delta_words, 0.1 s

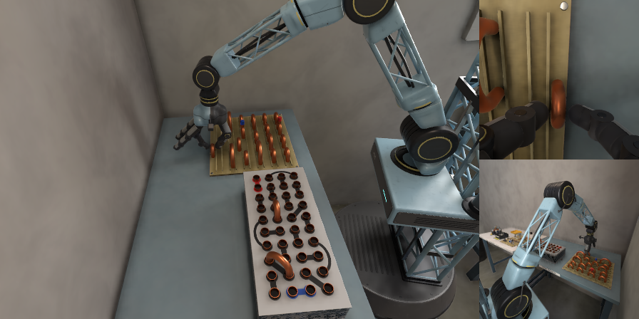R -132 645 822, -7 100 0, -100 -7 -5, 19, tips 0 -23 176, 30 125 157, 0 20 178, -30 125 157. Base. Camera 694, -3 66 75, 100 5 0

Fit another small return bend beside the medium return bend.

R right 0 tipaway 0 close 8t500505500i500500500m500495500r500500500
